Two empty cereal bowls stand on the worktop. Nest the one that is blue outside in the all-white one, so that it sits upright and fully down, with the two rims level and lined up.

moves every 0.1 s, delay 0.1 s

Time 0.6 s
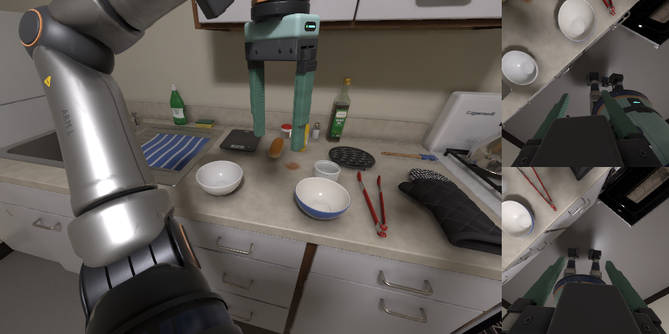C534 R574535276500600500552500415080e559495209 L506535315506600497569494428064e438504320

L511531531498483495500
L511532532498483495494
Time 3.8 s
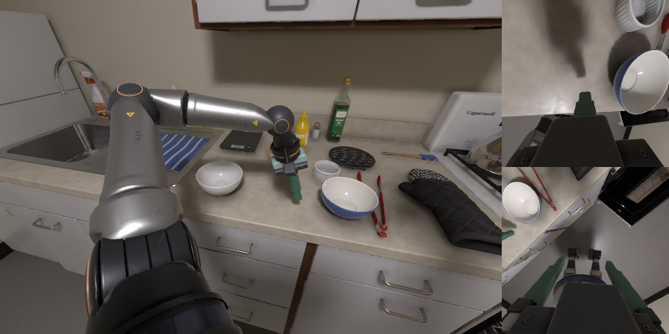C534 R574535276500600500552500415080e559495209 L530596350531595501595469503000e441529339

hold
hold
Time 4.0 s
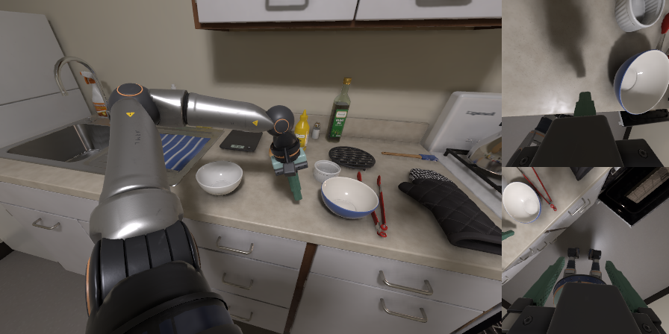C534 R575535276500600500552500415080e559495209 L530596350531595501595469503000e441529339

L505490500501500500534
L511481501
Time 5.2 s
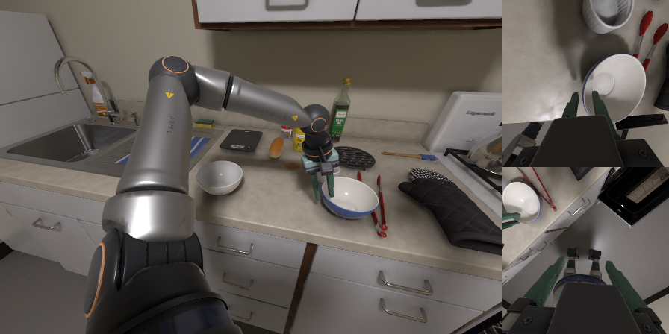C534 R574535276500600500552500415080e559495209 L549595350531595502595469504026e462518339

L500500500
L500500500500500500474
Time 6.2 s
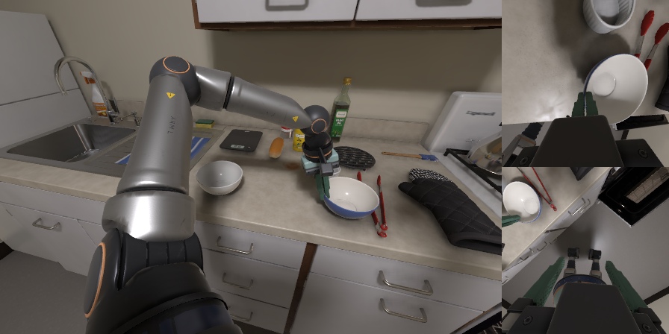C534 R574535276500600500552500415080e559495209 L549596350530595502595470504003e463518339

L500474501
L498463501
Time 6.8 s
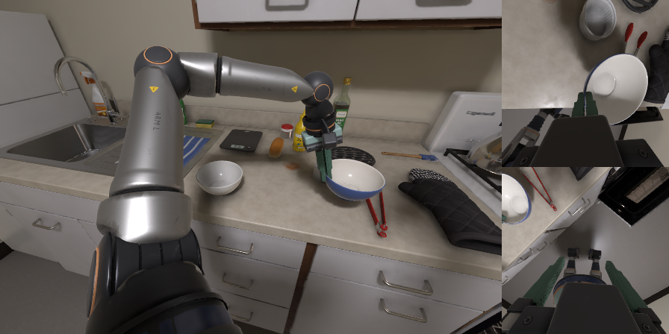C534 R574535276500600500552500415080e559495209 L546578351530595502595470504003e458514336

L499496500
hold
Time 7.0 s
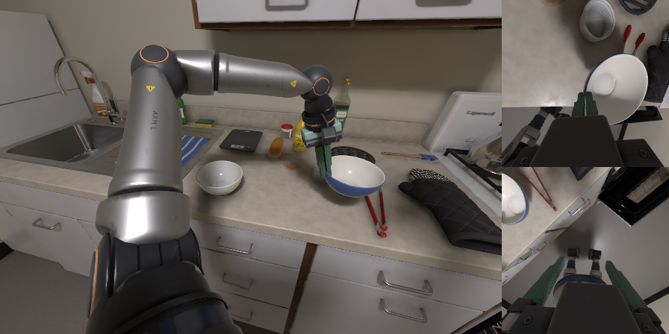C534 R574535276500600500552500415080e559495209 L546577351530595502595470504003e458514336

hold
hold
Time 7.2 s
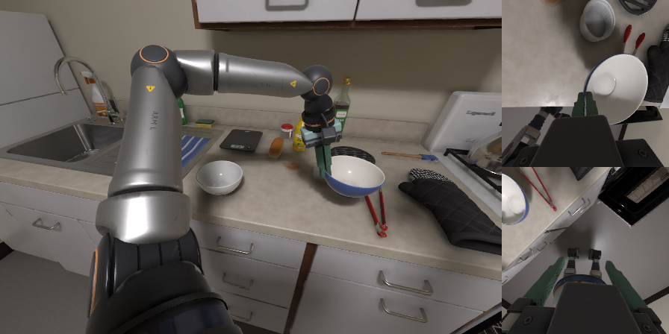C534 R574535276500600500552500415080e559495209 L546577351530595502595470504003e458514336

Le501493495
Le503488492
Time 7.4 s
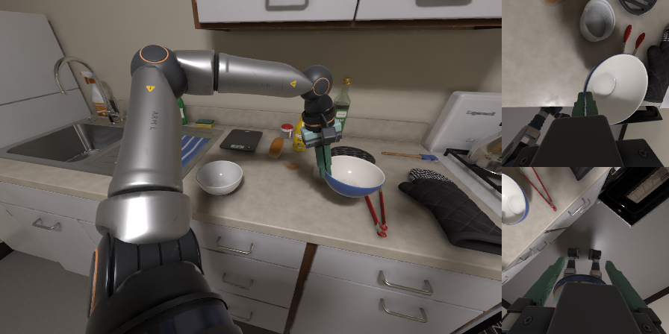C534 R575535276500600500552500415080e559495209 L546577351530595501595470504003e458513335

L496497502e498490493
L485495505e486499497
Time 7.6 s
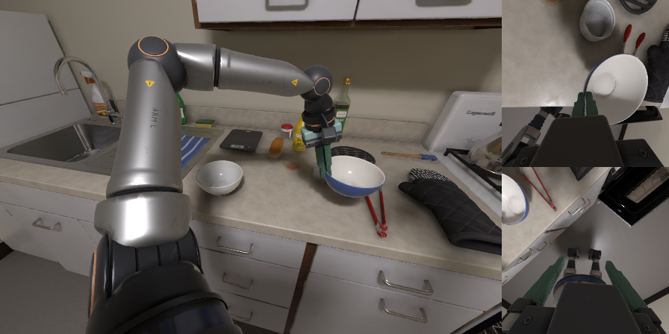C534 R574535276500600500552500415080e559495209 L546577351530595502595470504003e458512334

L473493507
L461491510
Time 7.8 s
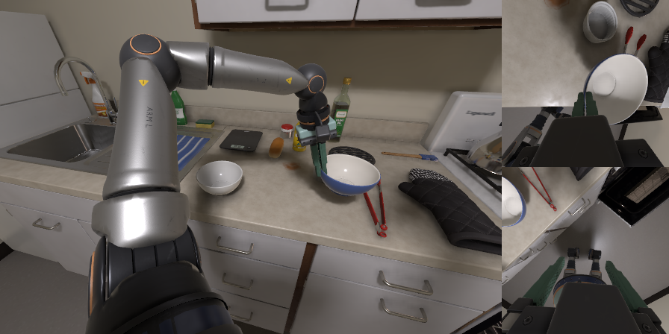C534 R574535276500600500552500415080e559495209 L539575353530595502595469504003e452512333

L455490511
L453493512
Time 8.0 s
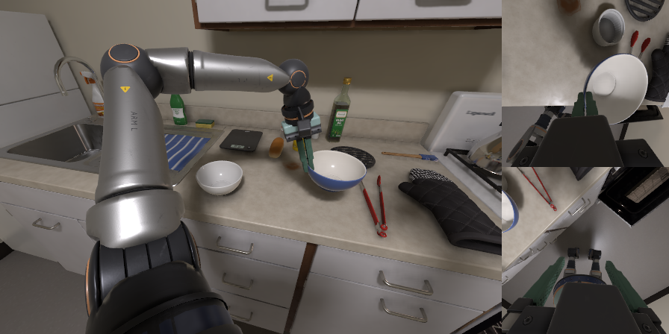C534 R575535276500600500552500415080e559495209 L532574355531595502595469504003e448514333

L452495513e460530497
L452497513e464523491
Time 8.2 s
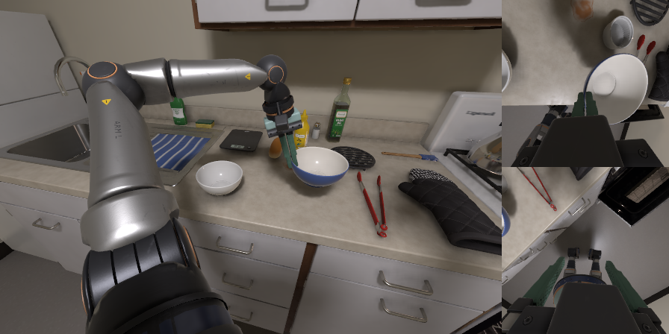C534 R575535276500600500552500415080e559495209 L522573357531595502595469504003e438520333

L453499512e467516486
L452499512
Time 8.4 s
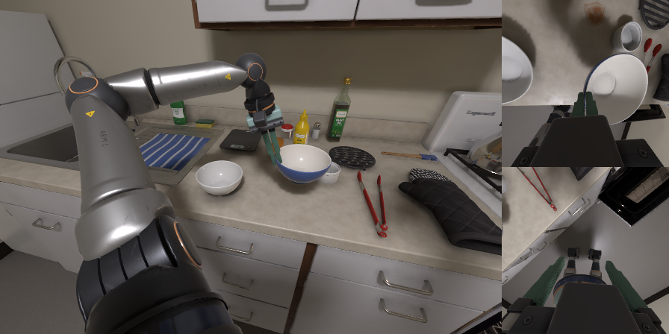C534 R574535276500600500552500415080e559495209 L511572360531595501595469504003e430525331

L451499513
L450500513
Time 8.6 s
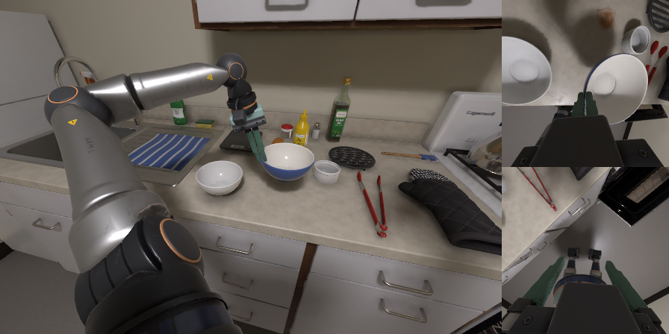C534 R575535276500600500552500415080e559495209 L501572363531595501595469504003e423528327

L450500513
L450499513
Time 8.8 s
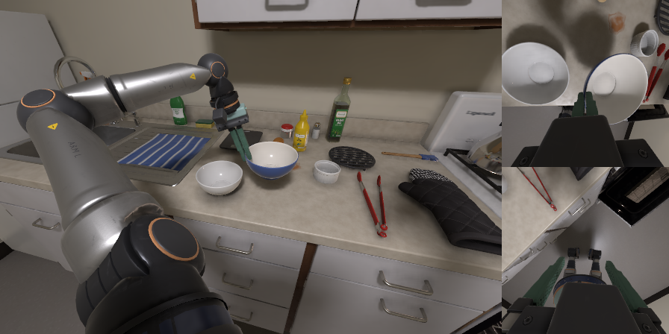C534 R574535276500600500552500415080e559495209 L487573366531595501595469504003e416528319

L452500513
L451501513
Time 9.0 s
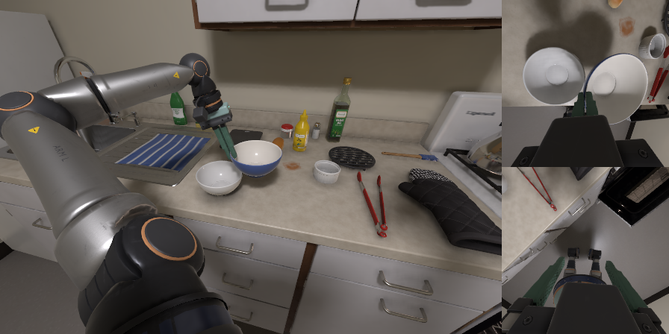C534 R574535276500600500552500415080e559495209 L477573369531595501595469504003e412528315

L453503512
L457503511
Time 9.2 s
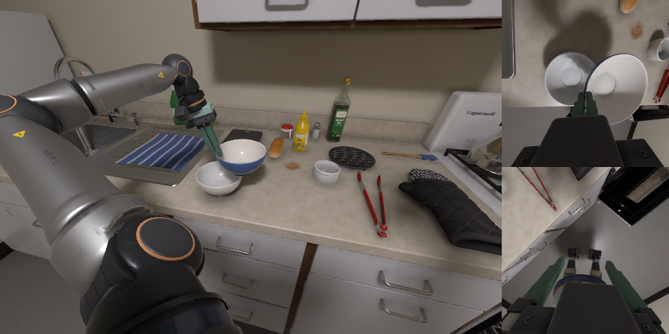C534 R574535276500600500552500415080e559495209 L467574371531595501595469504003e410529312

L463503510
L475503507
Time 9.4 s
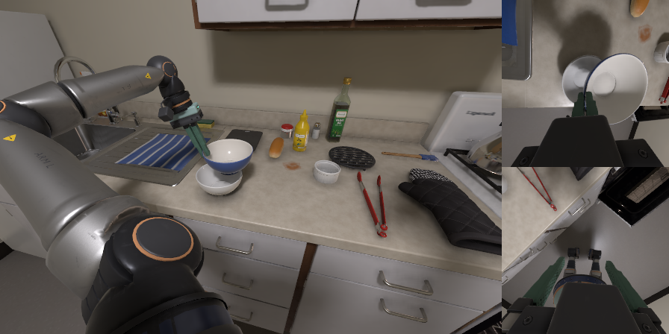C534 R575535276500600500552500415080e559495209 L460575373531595501595469504003e409529310

L484502504
L493500501
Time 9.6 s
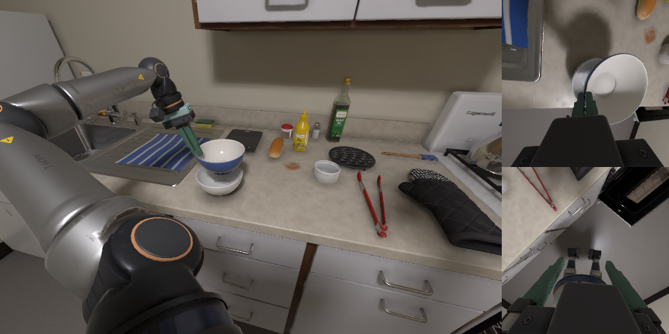C534 R575535276500600500552500415080e559495209 L455576374531595501595469504003e408530309

hold
hold
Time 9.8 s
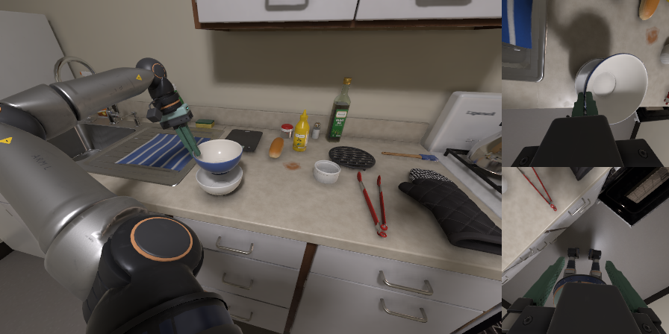C534 R575535276500600500552500415080e559495209 L454576374530595501595470504003e408530309

hold
hold
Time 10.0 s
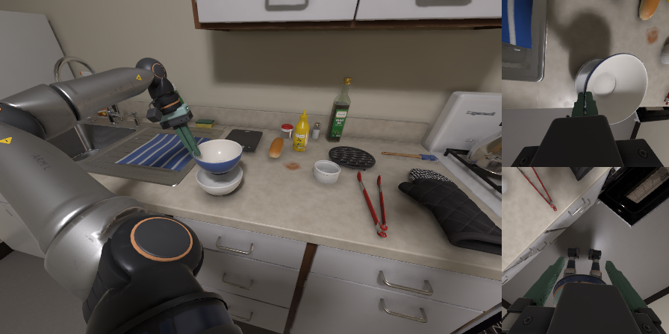C534 R575535276500600500552500415080e559495209 L454576374530595501595470504003e408530309

L501498500
hold
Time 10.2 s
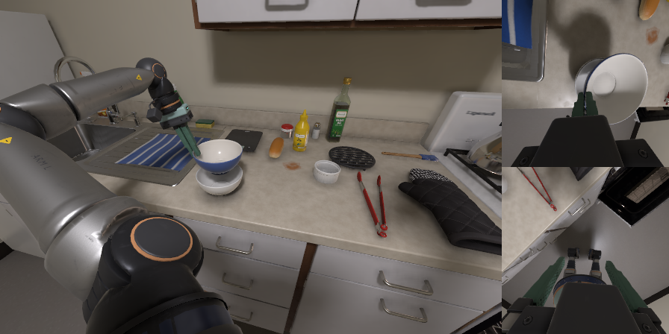C534 R575535276500600500552500415080e559495209 L454576374530595501595470504003e408530309

hold
L500507498
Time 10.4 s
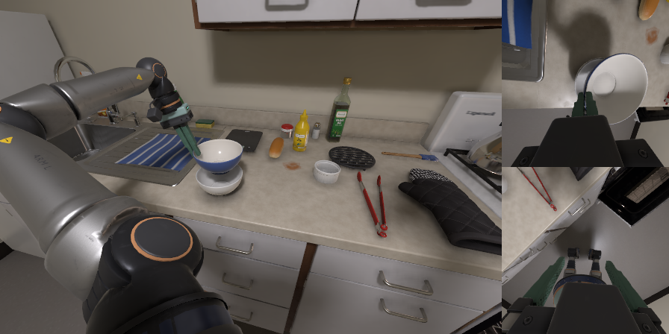C534 R574535276500600500552500415080e559495209 L454576374530595501595470504003e408530309

L499515496
L499519496
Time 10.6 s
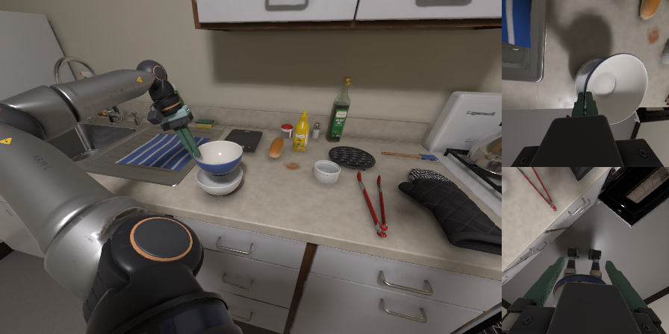C534 R574535276500600500552500415080e559495209 L454578374530595501595470504003e407530309

L499519497
L499517498
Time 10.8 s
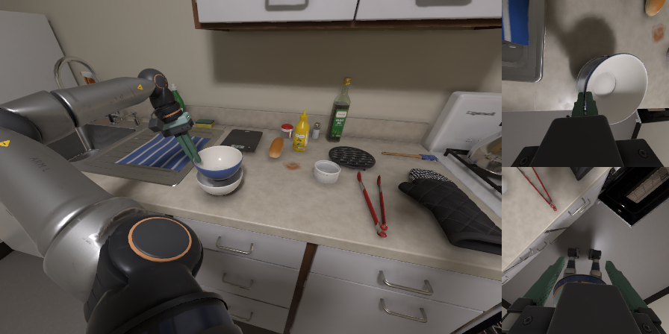C534 R574535276500600500552500415080e559495209 L454584373530595501595470504003e406531307

L499514499
L500509500
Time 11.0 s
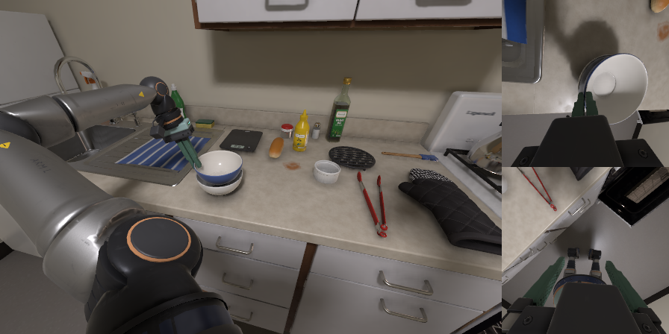C534 R574535276500600500552500415080e559495209 L453587373530595501595470504003e406532307

L501505500
L500504500
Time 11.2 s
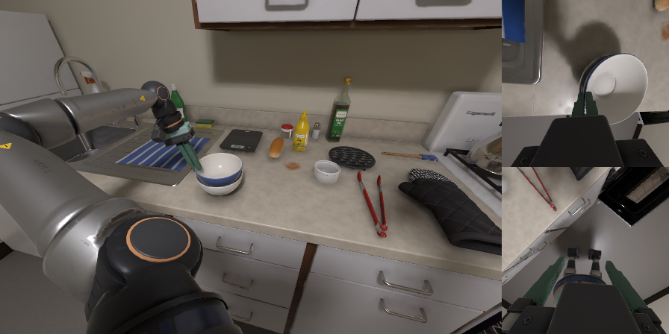C534 R574535276500600500552500415080e559495209 L454588373530595501595470504003e406532307

L500503500
hold
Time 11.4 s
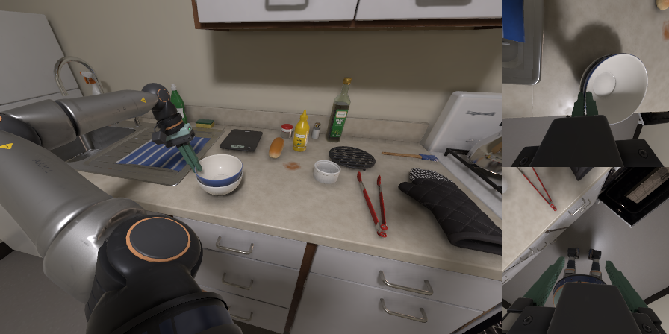C534 R575535276500600500552500415080e559495209 L453590373530595501595470504003e406533307

hold
hold
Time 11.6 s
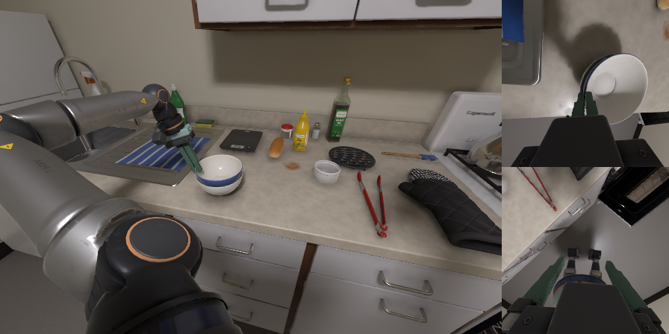C534 R574535276500600500552500415080e559495209 L454590373530595501595470504003e406533307

L500500499
L500501499
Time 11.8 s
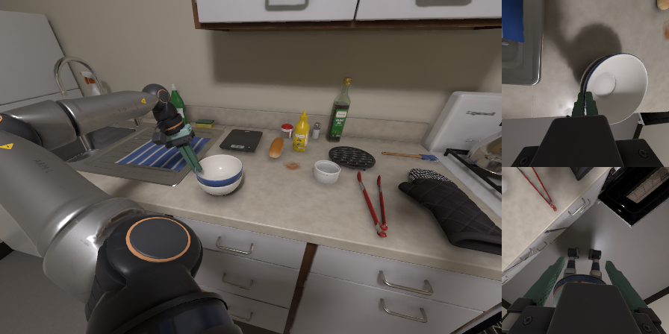C534 R575535276500600500552500415080e559495209 L454590373530595501595469504003e406533307

L500502500
L500499500
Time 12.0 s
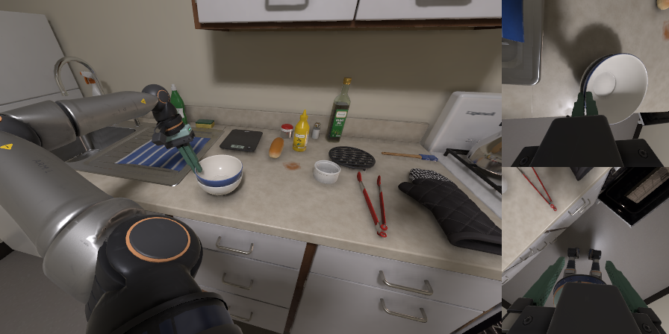C534 R575535276500600500552500415080e559495209 L454590373531595502595469504003e405533307

hold
hold
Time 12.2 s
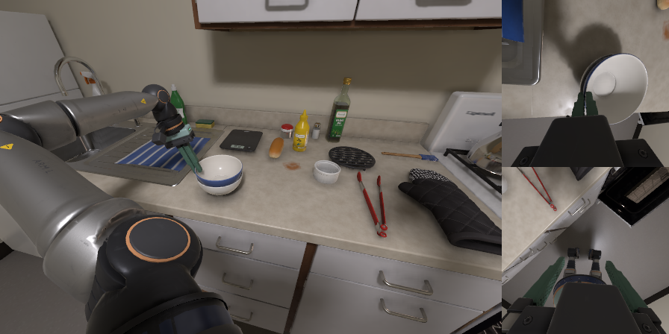C534 R574535276500600500552500415080e559495209 L453590373530595501595470504003e406533307

hold
hold
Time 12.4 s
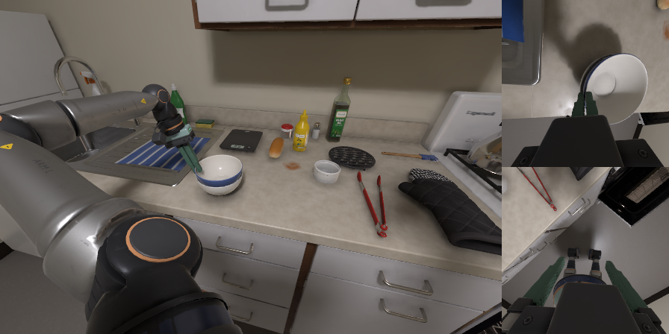C534 R575535276500600500552500415080e559495209 L453590373530595501595470504003e406533307

hold
L501500500500500500519
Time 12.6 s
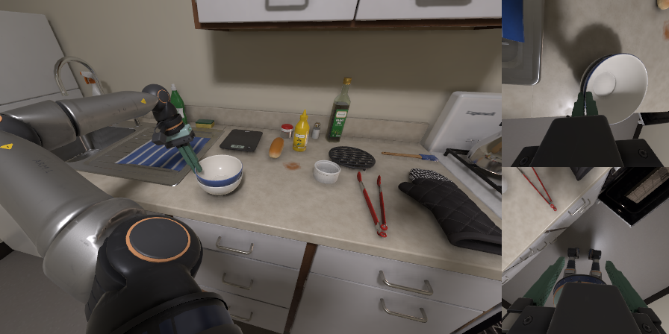C534 R575535276500600500552500415080e559495209 L453590373530595501595470504003e406533307

hold
hold
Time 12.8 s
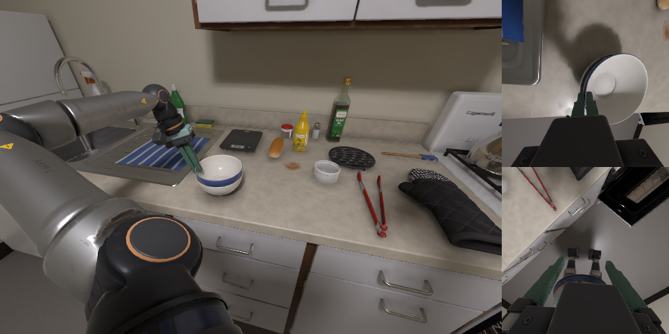C534 R575535276500600500552500415080e559495209 L454590373530595501595470504013e406533308

hold
hold
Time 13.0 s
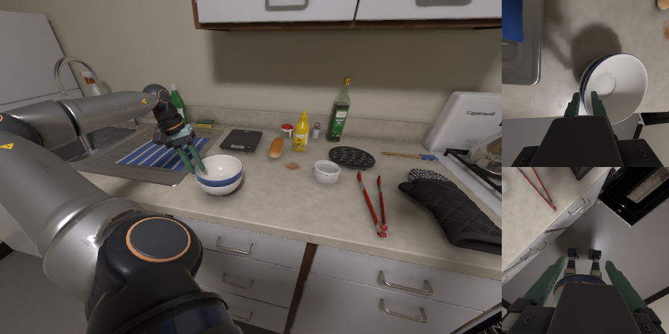C534 R574535276500600500552500415080e559495209 L454590373530595501595470504022e406533308

hold
L499498500500501500540
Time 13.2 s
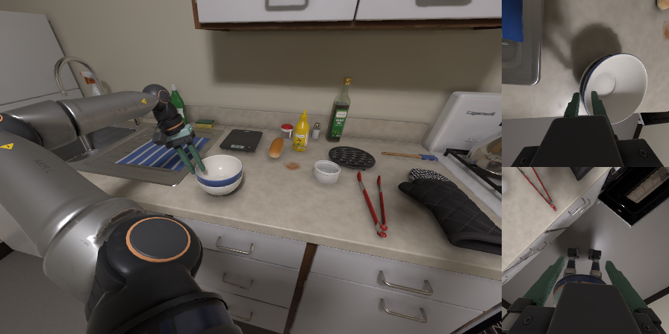C534 R574535276500600500552500415080e559495209 L454590373530595501595470504022e406533307

L496489500500501500540
L493479500500500500540
